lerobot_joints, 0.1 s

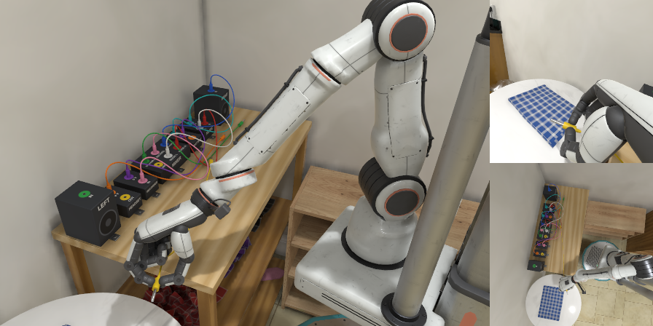R joints -42 4 137 -54 -21 83, 375 432 936, -16 41 -90, 80 59 12, 0, tips 25 52 154, 26 79 157, 9 64 88, -14 62 79, -31 59 72. Torso joints 503. Base. Camera -112 773 1620, 50 -67 -55, -80 -60 1
{"j1.pos": -41.8, "j2.pos": 4.0, "j3.pos": 137.4, "j4.pos": -54.2, "j5.pos": -21.0, "j6.pos": 83.0, "grip.pos": 0, "thumb_x.pos": 25.3, "thumb_y.pos": 51.7, "thumb_z.pos": 154.3, "index_x.pos": 26.3, "index_y.pos": 78.9, "index_z.pos": 157.0, "middle_x.pos": 9.1, "middle_y.pos": 63.8, "middle_z.pos": 88.5, "ring_x.pos": -14.3, "ring_y.pos": 61.7, "ring_z.pos": 79.2, "little_x.pos": -31.3, "little_y.pos": 59.4, "little_z.pos": 71.8, "t1.pos": 502.9, "forward.pos": 0.0, "left.pos": 0.0, "turn_left.pos": 0.0}

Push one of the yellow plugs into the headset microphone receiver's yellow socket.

{"j1.pos": -38.6, "j2.pos": -1.0, "j3.pos": 137.8, "j4.pos": -64.1, "j5.pos": -21.6, "j6.pos": 91.5, "grip.pos": 0, "thumb_x.pos": 28.3, "thumb_y.pos": 68.7, "thumb_z.pos": 145.3, "index_x.pos": 29.3, "index_y.pos": 63.9, "index_z.pos": 148.0, "middle_x.pos": 9.1, "middle_y.pos": 63.8, "middle_z.pos": 88.6, "ring_x.pos": -14.6, "ring_y.pos": 62.0, "ring_z.pos": 79.0, "little_x.pos": -30.6, "little_y.pos": 60.2, "little_z.pos": 72.1, "t1.pos": 502.9, "forward.pos": 0.0, "left.pos": 0.0, "turn_left.pos": 0.0}
